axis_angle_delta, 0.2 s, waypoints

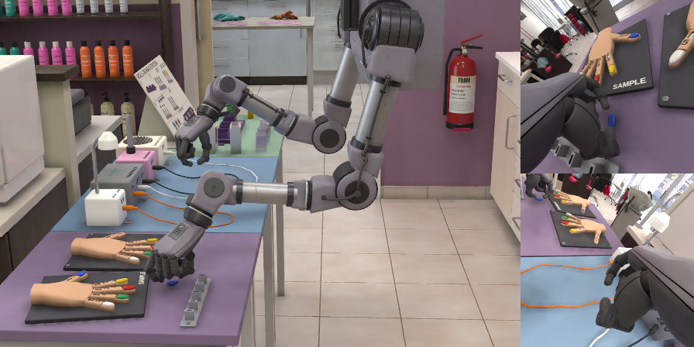R 502 -182 120, 1 12 -99, 79 60 8, 10, tips 16 29 109, 22 64 109, 5 43 74, -11 40 66, -27 38 59. L 525 316 11, 1 0 -100, -83 -56 -1, 17, tips 16 -25 108, 23 -69 109, 5 -43 74, -11 -40 66, -27 -38 59. Base. Camera 346 1871 739, -1 -95 -30, -100 2 -2

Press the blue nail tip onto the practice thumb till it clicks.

right gripper: 1.0; thumb: 0.0 0.0 0.0; index: 0.0 0.0 0.0; middle: 0.0 0.0 0.0; ring: 0.0 0.0 0.0; little: 0.0 0.0 0.0
left position: 0.1 0.1 0.5; rotation: 0.00 0.00 -1.00 7.5; gripper: 1.6; thumb: 0.0 0.0 0.0; index: 0.0 0.0 0.0; middle: 0.0 0.0 0.0; ring: 0.0 0.0 0.0; little: 0.0 0.0 0.0
base: 0.0 0.0 0.0
